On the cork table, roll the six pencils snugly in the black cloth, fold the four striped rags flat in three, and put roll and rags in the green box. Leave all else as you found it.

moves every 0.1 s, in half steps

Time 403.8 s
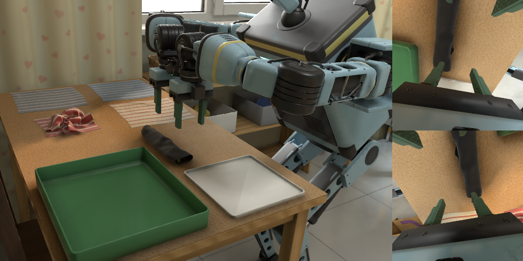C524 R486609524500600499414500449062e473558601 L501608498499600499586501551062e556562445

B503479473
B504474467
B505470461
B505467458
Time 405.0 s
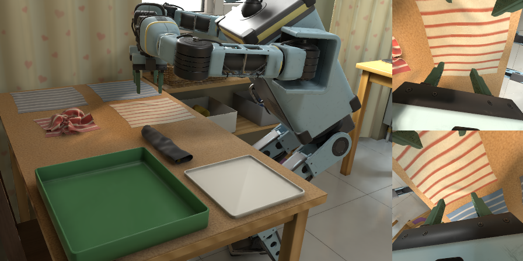C524 R460609596500600499402500480062e473558673 L466608567499600499598501520062e501562499

B501494492
hold
hold
hold
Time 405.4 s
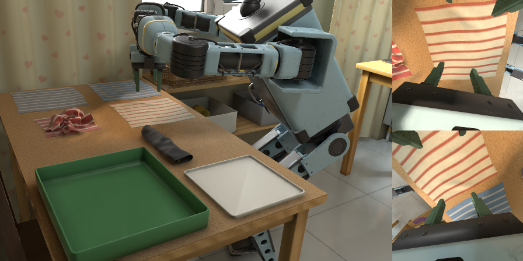C524 R459609599500600499402500481062e473558676 L465608569499600499598501519062e499562502

hold
hold
R510508498500490500497 L519508497500490500497
R518516493500480500496 L537516496500480500496
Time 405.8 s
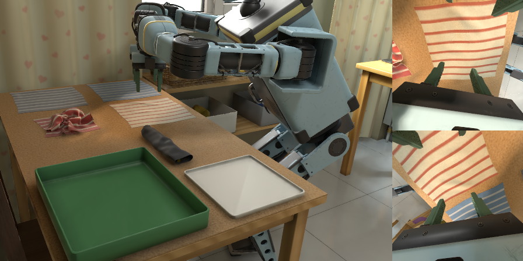C524 R460609599500600499402500479061e473559676 L466609569499600499598501522059e499562501

R523520493500476500500 L544520495500476500500
R520520494502478501497 L541518496500478500497
R519522495502478501500 L538520497500480500500
R518520495500480500497 L536520498500480500497
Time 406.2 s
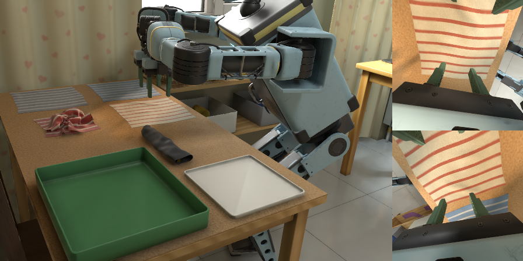C524 R464614598500600500407499462055e472561675 L475613569499600499593501537055e501565497

R515520496500484500500 L532518497500482500500
R515520496500486500497 L528516497500484500497
R512520497500486500500 L525518498501488498500
R510518498500490500497 L522520499501490498497
